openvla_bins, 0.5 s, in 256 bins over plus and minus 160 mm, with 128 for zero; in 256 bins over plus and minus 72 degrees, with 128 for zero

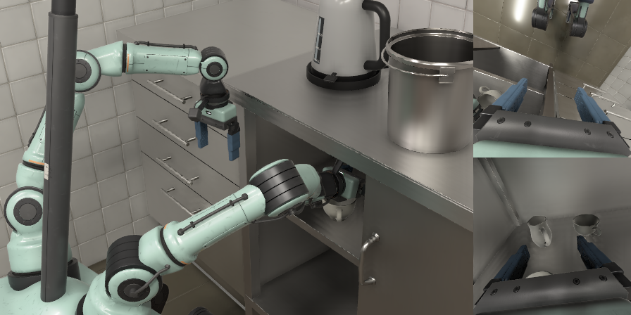R 324 51 1690, 71 -9 70, 68 34 -65, 94. L -46 -23 1652, 4 87 50, -75 -30 59, 94. Camera 1009, -4 -87 -50

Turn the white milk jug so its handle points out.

144 98 171 133 131 123 255 128 128 128 128 128 128 255
